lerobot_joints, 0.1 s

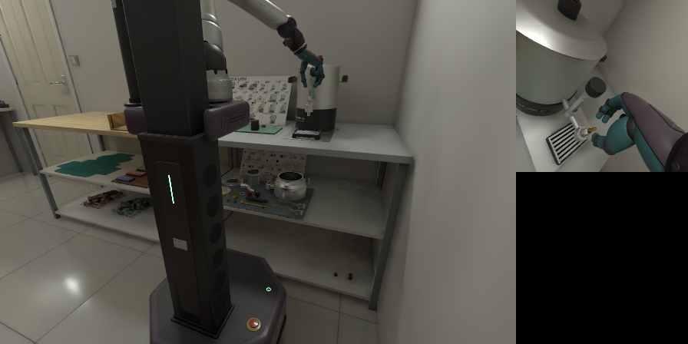R joints -32 32 -68 108 19 27 21, 494 -228 1011, 0 0 -100, 51 -86 0, 27, tips 15 26 124, 24 68 125, 6 67 125, -10 40 66, -22 39 60. Torso joints 664. Base. Camera -598 -419 1044, 86 35 -37, 37 -93 -2
{"j1.pos": -31.7, "j2.pos": 31.8, "j3.pos": -67.6, "j4.pos": 107.9, "j5.pos": 18.9, "j6.pos": 27.3, "j7.pos": 21.2, "grip.pos": 28, "thumb_x.pos": 14.8, "thumb_y.pos": 25.6, "thumb_z.pos": 124.3, "index_x.pos": 23.6, "index_y.pos": 68.0, "index_z.pos": 125.5, "middle_x.pos": 6.1, "middle_y.pos": 67.5, "middle_z.pos": 125.1, "ring_x.pos": -9.8, "ring_y.pos": 40.2, "ring_z.pos": 65.9, "little_x.pos": -21.6, "little_y.pos": 38.9, "little_z.pos": 59.7, "t1.pos": 663.8, "forward.pos": 0.0, "left.pos": 0.0, "turn_left.pos": 0.0}

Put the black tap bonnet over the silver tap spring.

{"j1.pos": -32.8, "j2.pos": 31.5, "j3.pos": -68.3, "j4.pos": 108.3, "j5.pos": 18.6, "j6.pos": 27.4, "j7.pos": 21.5, "grip.pos": 33, "thumb_x.pos": 14.8, "thumb_y.pos": 21.6, "thumb_z.pos": 124.3, "index_x.pos": 23.6, "index_y.pos": 72.0, "index_z.pos": 125.5, "middle_x.pos": 6.1, "middle_y.pos": 72.0, "middle_z.pos": 125.1, "ring_x.pos": -9.9, "ring_y.pos": 40.2, "ring_z.pos": 65.6, "little_x.pos": -21.4, "little_y.pos": 38.9, "little_z.pos": 59.7, "t1.pos": 663.8, "forward.pos": 0.1, "left.pos": -0.1, "turn_left.pos": 0.0}
